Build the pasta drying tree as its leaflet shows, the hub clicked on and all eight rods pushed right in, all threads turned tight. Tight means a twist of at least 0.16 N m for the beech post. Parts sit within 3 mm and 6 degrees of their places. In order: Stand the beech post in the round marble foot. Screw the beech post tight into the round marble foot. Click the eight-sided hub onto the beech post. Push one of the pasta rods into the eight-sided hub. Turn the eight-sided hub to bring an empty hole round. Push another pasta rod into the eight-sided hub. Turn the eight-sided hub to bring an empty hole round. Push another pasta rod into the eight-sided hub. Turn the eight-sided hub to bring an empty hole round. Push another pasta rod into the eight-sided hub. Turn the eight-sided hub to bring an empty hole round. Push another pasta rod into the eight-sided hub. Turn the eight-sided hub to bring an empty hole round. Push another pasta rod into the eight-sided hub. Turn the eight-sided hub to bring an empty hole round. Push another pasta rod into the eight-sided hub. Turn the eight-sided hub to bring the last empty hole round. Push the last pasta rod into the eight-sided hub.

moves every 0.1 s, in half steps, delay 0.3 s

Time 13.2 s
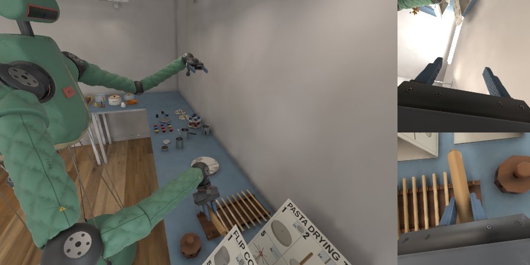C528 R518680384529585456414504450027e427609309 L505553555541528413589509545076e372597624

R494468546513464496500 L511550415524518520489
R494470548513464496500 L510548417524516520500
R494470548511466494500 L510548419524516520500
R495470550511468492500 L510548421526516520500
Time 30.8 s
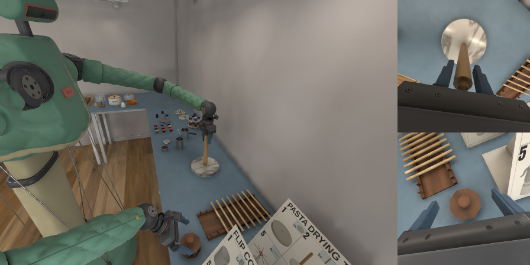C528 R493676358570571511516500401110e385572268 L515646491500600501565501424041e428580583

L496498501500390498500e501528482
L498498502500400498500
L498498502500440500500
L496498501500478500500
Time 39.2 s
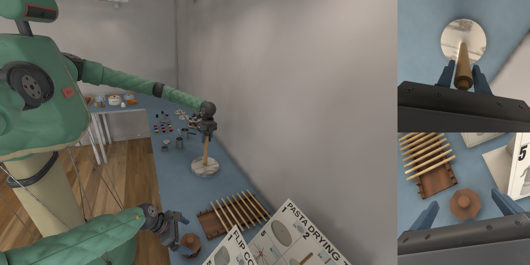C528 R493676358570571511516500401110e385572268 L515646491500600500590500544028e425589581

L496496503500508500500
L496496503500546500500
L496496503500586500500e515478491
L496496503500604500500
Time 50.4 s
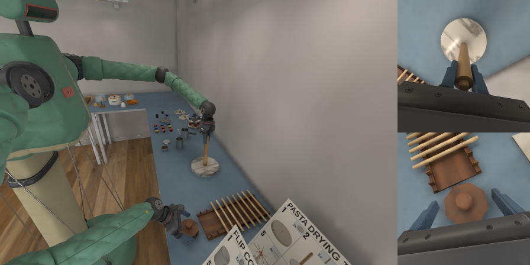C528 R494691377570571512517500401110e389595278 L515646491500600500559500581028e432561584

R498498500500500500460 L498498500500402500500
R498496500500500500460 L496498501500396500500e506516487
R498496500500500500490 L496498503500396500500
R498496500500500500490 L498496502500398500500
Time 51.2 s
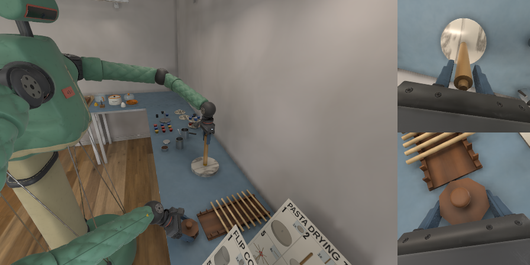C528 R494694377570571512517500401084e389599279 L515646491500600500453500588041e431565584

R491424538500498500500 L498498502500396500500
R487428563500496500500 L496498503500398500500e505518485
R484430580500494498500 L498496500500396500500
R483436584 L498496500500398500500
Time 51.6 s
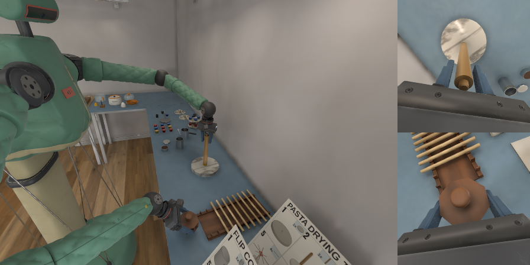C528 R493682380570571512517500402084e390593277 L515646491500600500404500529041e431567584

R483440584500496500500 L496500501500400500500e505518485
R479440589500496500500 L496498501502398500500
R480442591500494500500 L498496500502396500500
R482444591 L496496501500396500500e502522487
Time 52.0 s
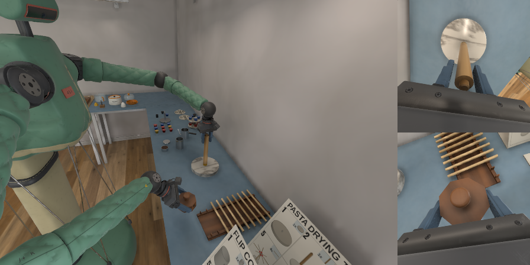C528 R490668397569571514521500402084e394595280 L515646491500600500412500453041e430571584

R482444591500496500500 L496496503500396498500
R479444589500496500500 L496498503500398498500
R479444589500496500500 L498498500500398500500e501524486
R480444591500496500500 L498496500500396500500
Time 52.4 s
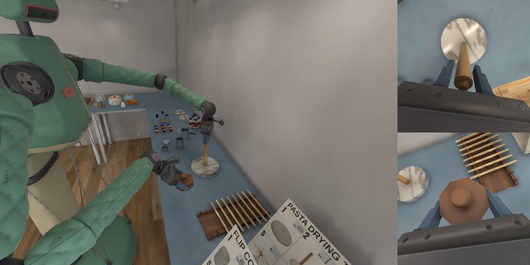C528 R486656416569571517524500403084e402605289 L515646491500600500471500404041e429574584

R479448589500496498500 L496498501500398500500
R479446589500496498500 L496498503500400498500e500522488
R479444589500496500500e552544588 L498496500500400498500
R477444589502496500500 L498496500500398500500
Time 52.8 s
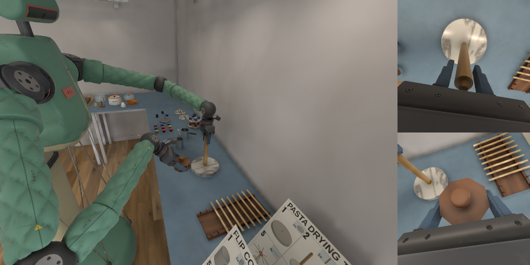C528 R482644436568571519527500404084e412616303 L515646491499600500548501412041e428578583

R475446588502496500500 L496498501500398500500
R475444586500494500500 L496496501500402498500e500524486
R476446580 L496498503500434500500
R476450573500496500500 L498496502500472500500
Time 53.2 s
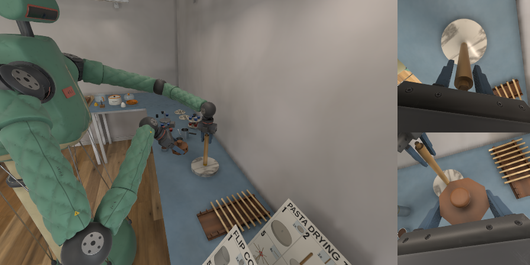C528 R478632456568571521530500405084e424625321 L515646491500600500596500472041e427583582

R480462556
R485472539
R490482522
R495492507e502506512
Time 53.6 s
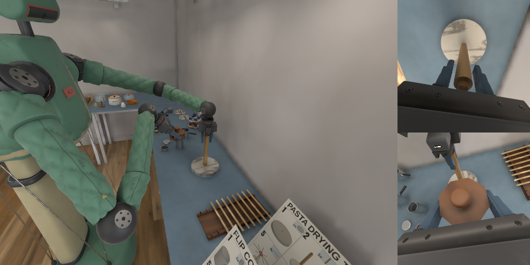C528 R473622472567571523533500406084e435629342 L515647491500600500599500511041e426586582

hold
hold
hold
hold
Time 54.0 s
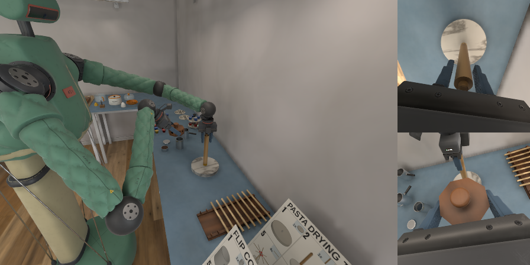C528 R472619476567571523533500406084e438630349 L515647491500600500599500511041e426586582

hold
R498498500 L498496498
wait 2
R496498501
hold
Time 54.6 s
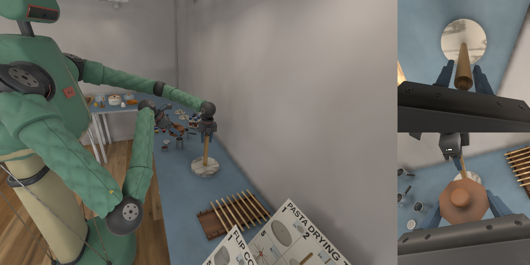C528 R472619476567571523533500406084e438630349 L515646491500600500599500511041e426586582

R496496501 L496498501500500500460
hold
hold
hold
L498496500500518500500
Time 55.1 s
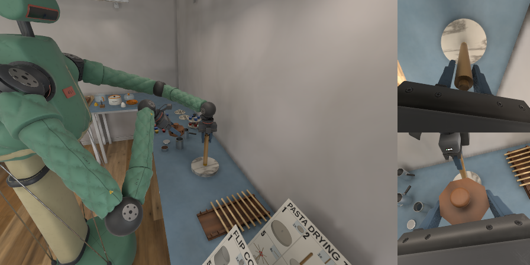C528 R472620476567571523533500406084e437630348 L515646491500600500599500511028e426586582

L498496500500560500500
L498496500500594500500e511478494
L498498500500606500500
L498498500500606500500e511478494
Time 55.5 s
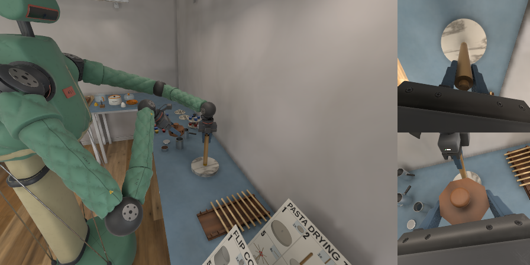C528 R472619476567571523533500406084e437630348 L515646491500600500600500499028e426586582

L498496500500608500500
L498496500500606500500
L498496500500606500500e511482492
L498496500500608500500
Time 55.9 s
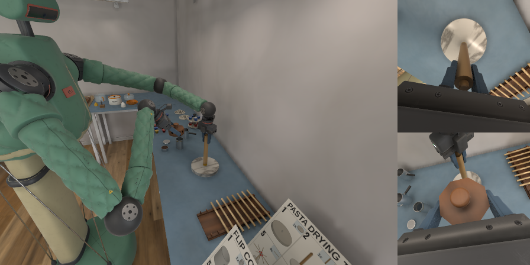C528 R472619476567571523533500406084e437630348 L515647491500600500576500435028e428581583

L498496500500608500500e511482492
L498496500500608500500
L498496500500610500500
L498496500500608500500e510484490
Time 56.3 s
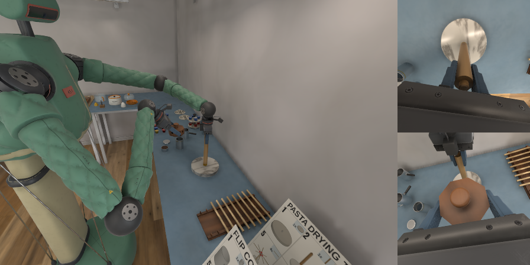C528 R472619476567571523533500406084e437630348 L515647491500600500505500400028e429576583

L498496500500608500500
L498496500500612500500
L496498501500610500500e508490490
L496498501500594500500
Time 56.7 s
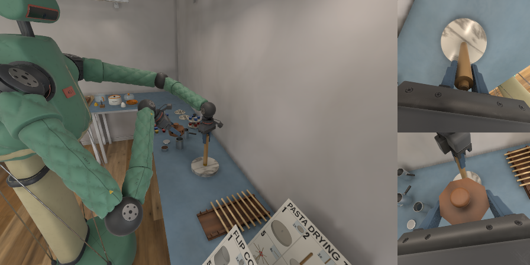C528 R472619476567571523533500406084e437630348 L515647491500600500430500428028e430572583

L498496502500550500500
L498496500
hold
hold
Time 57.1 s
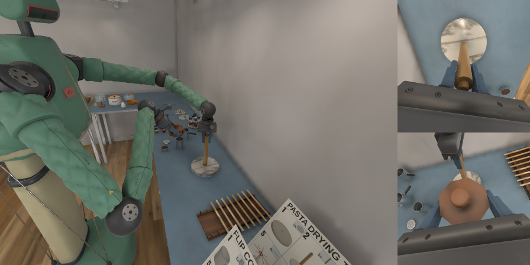C528 R472619476567571523533500406084e437630348 L515647491500600501400500502028e431568583

L498496500500530500500
L498496500500554500500
L498496502500540500500
L498496502498518500500
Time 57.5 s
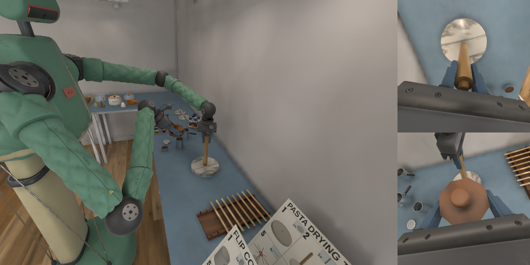C528 R472619476567571523533500406084e437630348 L515647491500600501400500507028e431568583

hold
L498496502500502500500
R498498502 L498496502500500500522
R509500506
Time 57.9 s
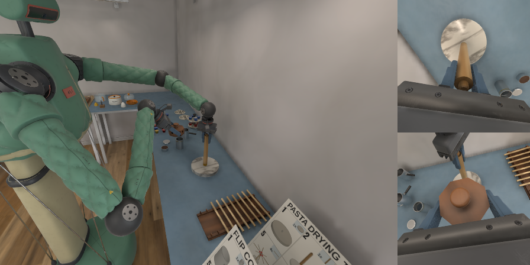C528 R472619476567571523533500406084e437630348 L515647491500600500405500530028e431568583

R522502510 L498494500
R535504514 L496480501e508490490
R542504517 L496460501
R544504517500498498500 L498440500
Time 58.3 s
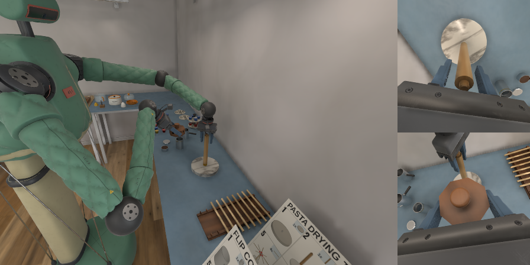C528 R474620477567571523533500406084e438630349 L515647491500600500405500530050e431568584

R541506515 L496432503500500500505
R535504512 L496430511500492500500
R524502510 L496444521500482500512
R511500506 L497462531500474500500e494486511
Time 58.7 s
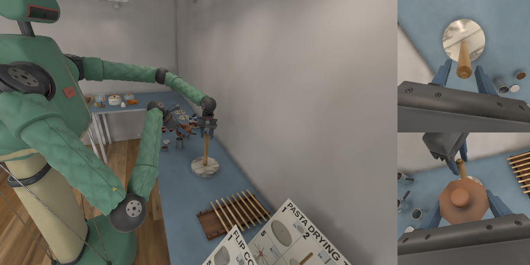C528 R484622480567571524534500406084e440629350 L515637491500600500405500530050e431563584

Re497504507 L497482539500468500507
L497492541500466500500
L497494541500464500507
L499494541500464500500
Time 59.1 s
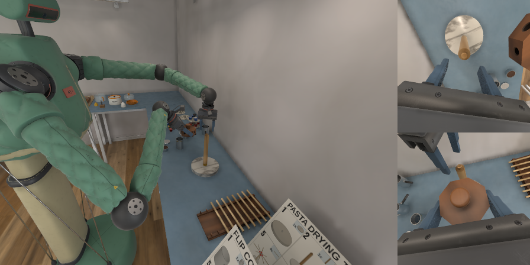C528 R489623482567570524534500406084e441627351 L515627497500600500401500515069e429558588

L499494539500466500508
R498496500 L497492541500466500500
L497492541500464500507e494500509
L497492539500466500500
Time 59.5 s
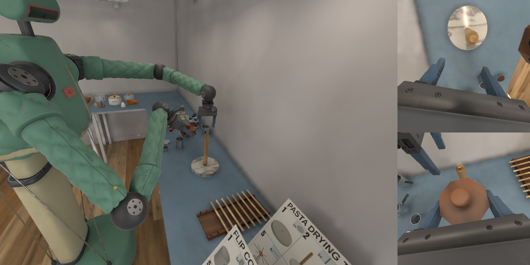C528 R489623482567570524534500406084e441628352 L515626505500600500401500488084e426558594

L499492541500466500507
L499494539500466500500
L499494539500466500506
L498492537500468500500
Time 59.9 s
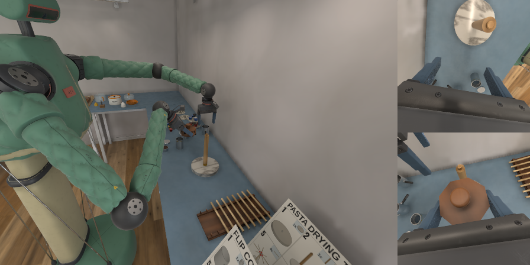C528 R489623482567570524534500406084e441628352 L515625515500600500408500462098e422557599

L497494531500472500500
L496494525502478500500
L497494517502486500500
L499494506500494500500
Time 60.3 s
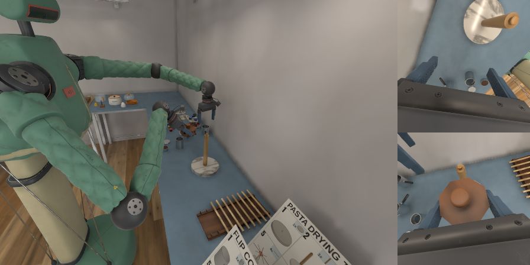C528 R489623482567570524534500406084e441628352 L515624523500600500420500440104e418557603

L498496500500498500503
hold
hold
hold
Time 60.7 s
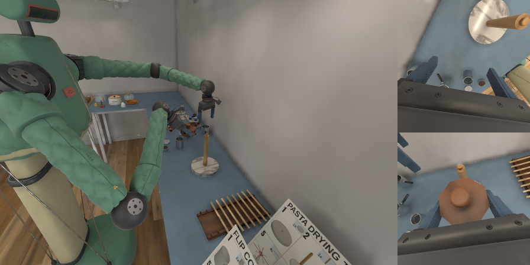C528 R489623482567570524534500406084e441628352 L515624526500600500426500433104e416557605

hold
L498498498
hold
L497498496
R497496496
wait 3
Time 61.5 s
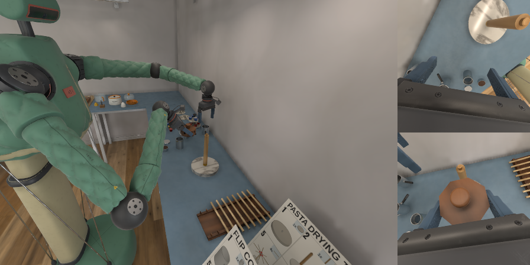C528 R489623482567570524534500406084e441628352 L515624526500600500426500433107e416558605

R513498506
R531498513
R544498517
R552498517
R554498519
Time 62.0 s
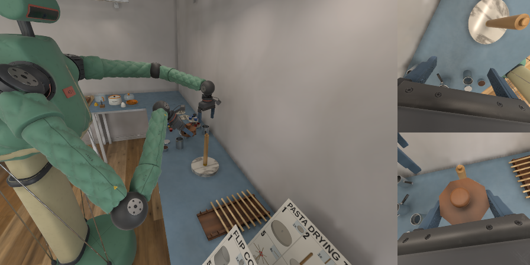C528 R490623482567570524534500406084e441628352 L515624526500600500426500433107e416558605

R552500519
R552498519502502498500e513496530
R552498517e514496532
R546500516e513494528
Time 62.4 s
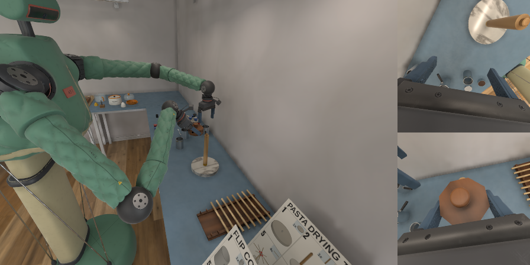C528 R501624486567571524534500406084e445626356 L515624526500600500426500433107e416558605

R541504513e512496524
R526510508 Le512498488
R509512503
R498506498
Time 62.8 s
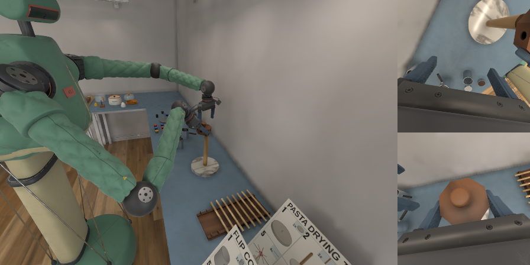C528 R513624491567570523533500406084e448624361 L515624526500600500426500433107e416557605

R496500499
R498496498
hold
L500498498
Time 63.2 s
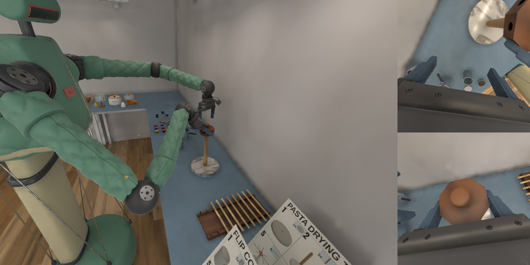C528 R517627492568570523533500406084e448625362 L515624526500600500426500433107e416556605

hold
R498498498
R498504498
R498508498
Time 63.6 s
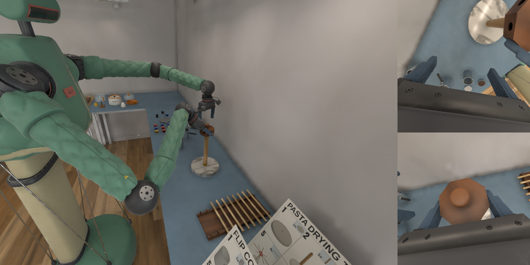C528 R517627492568570523533500406084e448625363 L515624526500600500426500433107e416556605

R497508496
R497508496
R498508498
R498508498
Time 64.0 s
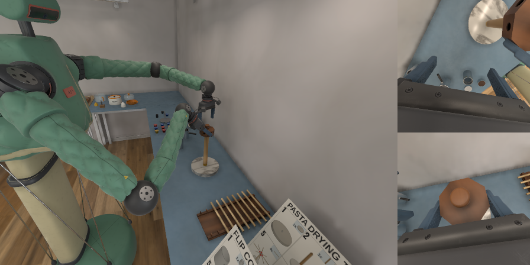C528 R517629492568570523533500406084e448625362 L515624526500600500426500433107e416556605

R498508498
R498508498
R500512500
R500518500
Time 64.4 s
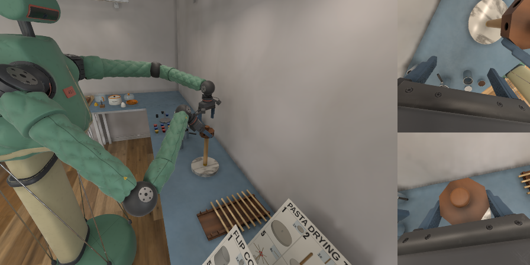C528 R517631492568570523533500406084e447626362 L515624526500600500426500433107e416556605

R500520500
R500522500 L500498498
hold
hold
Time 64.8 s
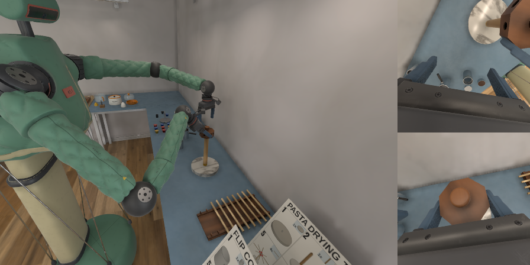C528 R517631492568569524533500406084e447626362 L515624526500600500426500433107e416556605

hold
hold
R498514498
R498506498
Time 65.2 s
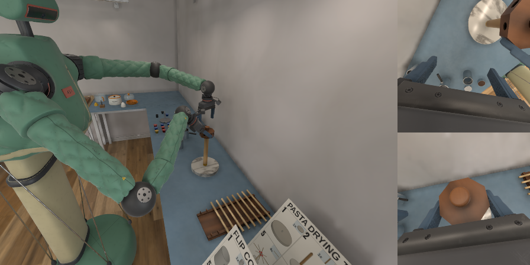C528 R517631492569569524533500406084e447626362 L515624526500600500426500433107e417557605

R498498498
R496490499
hold
R496488499
hold
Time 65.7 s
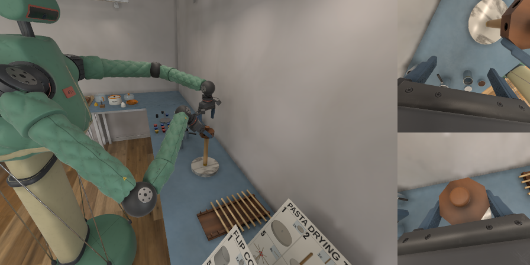C528 R517631492568569524533500406084e447626362 L515625526500600500426500433107e417557605

hold
R496492499
R496496499500500500526
hold
hold
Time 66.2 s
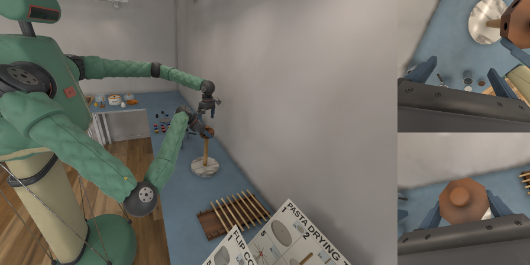C528 R517631492568570523533500406084e447626362 L515624526500600500426500433107e416556605

hold
hold
R500502498
R497500496 L500496498500498500500
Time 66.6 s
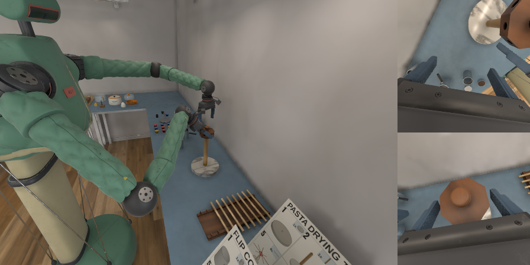C528 R517631492568570524533500406110e447625362 L515624526500600500426500433107e416556605

R482490493 L499494494500494500500
R463480486 L496490491500488500500
R448474481e490506490 L496486487500478500500
R439470474500500502493e489506486 L497482482500472500500
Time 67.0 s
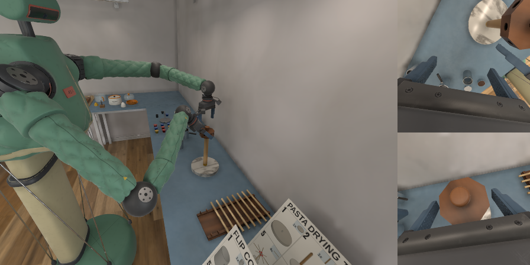C528 R517631492568570523533500406110e447626362 L515624526500600500426500432107e416556605

R436474463501506504500e487508482 L498482480500468500500
R444482449501516508480 L500482480500466500500
R458496434502524512500 L502482479500464500500
R472510424504530513487 L500482478500464500500
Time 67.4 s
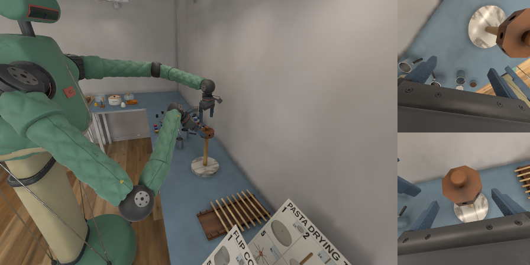C528 R505626487567570523532500405109e445626358 L515622523500600500440500420107e417556604

R487520417505532515500 L498482478500464500500
R497526415505534515488e468518469 L498482478500464500500
R509530415502534514500e468516471 L498482478500464500500
R516534418502534512487e473512474 L498484478500464500500
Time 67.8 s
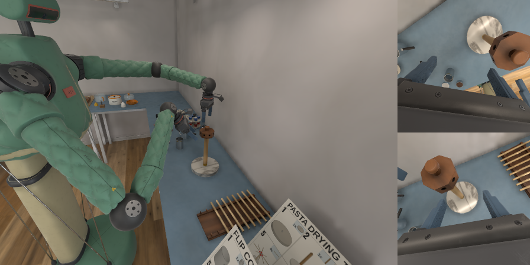C528 R497626473564575513514505401077e440629351 L516618519500600500464500407107e419556602

R524536417502534512500e475508474 L498486480500464500500
R530536417502534510487e478508478 L498488478500466500500
R532536417502536510500 L498488478500466500500
R534540417500536510487 L496488478500464500500
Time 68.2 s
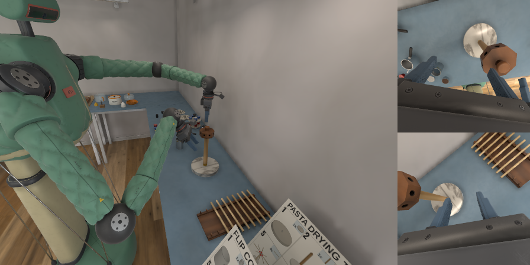C528 R500634454558582499487508401052e433632343 L516615514500600500491500400107e421555600

R534540419499534506500 L496490478500464500500
R534540419499534504497 L496492478500466500500e518502476
R536540416499536504500 L496494476500464498500e518500476
R537538420497536505500 L498492476500464498500
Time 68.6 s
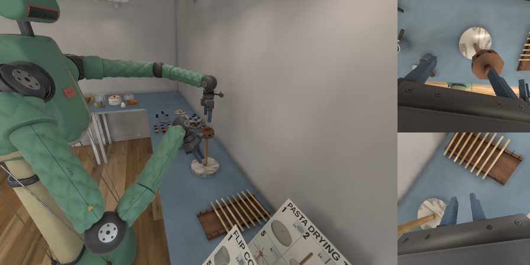C528 R508643436549586486461507408026e427633336 L516613509500600500518500402107e424555597

R536542418497536505500e493510505 L496494476500464500500
R535542423496536503500 L496496480500466500500
R535542425496536501500 L496498478500466500500
R534544427494534499500 L496500478500466500500
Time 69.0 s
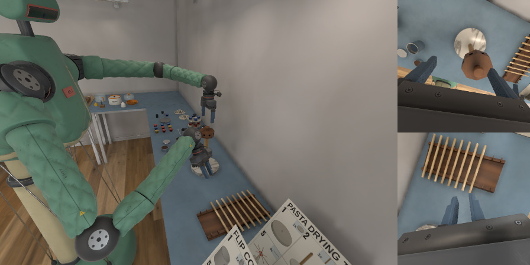C528 R517653417539588472437504423023e423634332 L516612503500600500545500411107e426554594

R530546430493534497500 L494502479500466500500
R530550430493534497500 L494500479500464500500
R524552443494530499500 L494502479500464500500e514508477
R519554456496526499500 L494504477500464498500e516508475
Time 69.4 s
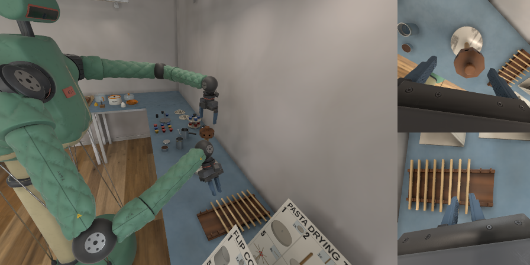C528 R525664399529587460418501442023e421635332 L515613498500600500567500426107e428556591

R508548478498514498500 L496508478500466498500e514516475
R501536494498504498500 L495518483498470500500e514520475
R498518502 L496536491498482500500
R498502502 L498548498500494500500
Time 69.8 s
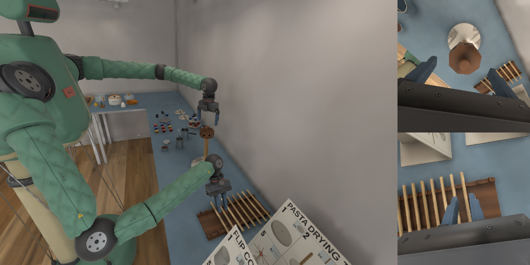C528 R530676388520585452408500461023e421637334 L515614493500600501585500447107e430557588

L496548501
L496538501
L498520500
hold
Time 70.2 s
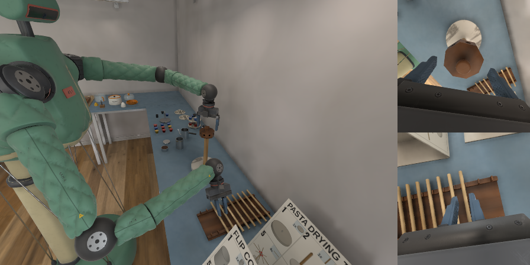C528 R531680387521585451408500462023e420638335 L515623491500600500590500457107e431561586

L496496501
hold
hold
hold
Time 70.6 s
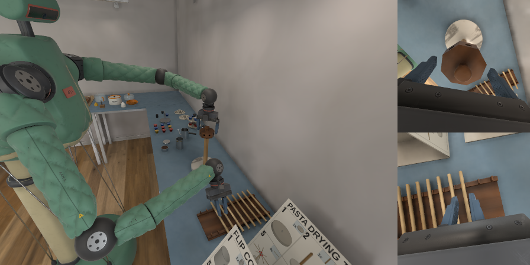C528 R531680387521585451408500462023e420638335 L515627491500600500590500457107e430564585

R499496504 L496496503
L497496505
hold
hold
hold
